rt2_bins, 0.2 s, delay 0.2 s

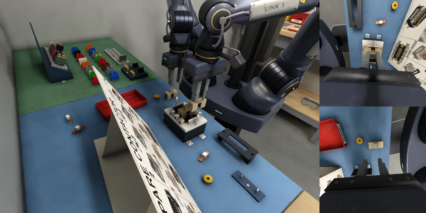R 334 -89 106, 0 0 -100, -99 16 0, 31. L 424 89 167, 1 0 -100, 99 -16 1, 17. Camera 834 342 479, -55 -56 -61, -74 67 5

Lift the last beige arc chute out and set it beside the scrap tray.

0 150 164 131 128 128 128 183 134 168 110 128 128 128 227
